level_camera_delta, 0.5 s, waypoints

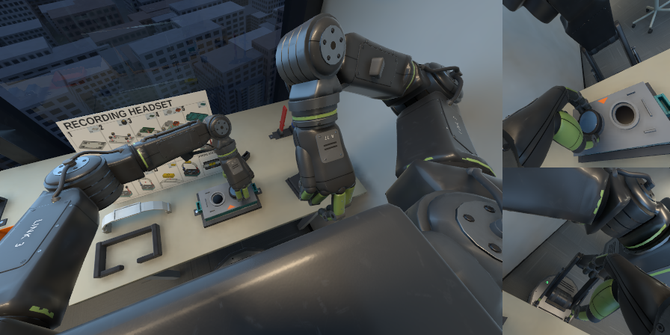R 122 311 143, 0 100 -1, 34 -1 -94, 62, tips 15 8 124, 23 85 125, 6 85 125, -10 40 66, -21 39 60. L -49 551 254, -1 100 0, -56 0 83, 43, tips 15 -15 124, 24 -74 126, 6 -73 125, -10 -42 56, -22 -42 51. Base. Head -20 58. Camera 624, 0 85 53, 100 0 0

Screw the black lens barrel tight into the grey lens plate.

R499500500500500500501t500500500i500499500m500500500r500500500l500500499 L498501499499625500486t501484498i499508499m500507498r500500500l500500500 B500500500 E503496
